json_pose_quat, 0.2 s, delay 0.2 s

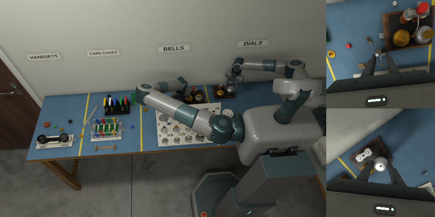R 676 -55 77, 0 0 -100, -65 -76 0, 57. L 558 360 83, 11 0 -99, 0 -100 0, 36. Base. Camera -422 523 1421, 58 -3 -81, -7 -100 -2
{"right": {"position": [0.676, -0.055, 0.077], "rotation": [0.001, 0.939, -0.345, 0.000], "gripper": 0.057}, "left": {"position": [0.558, 0.360, 0.083], "rotation": [0.000, 0.999, 0.000, 0.053], "gripper": 0.036}, "base": [0.000, 0.000, 0.000]}

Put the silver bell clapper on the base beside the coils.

{"right": {"position": [0.677, -0.057, 0.078], "gripper": 0.047}, "left": {"position": [0.558, 0.358, 0.082]}}
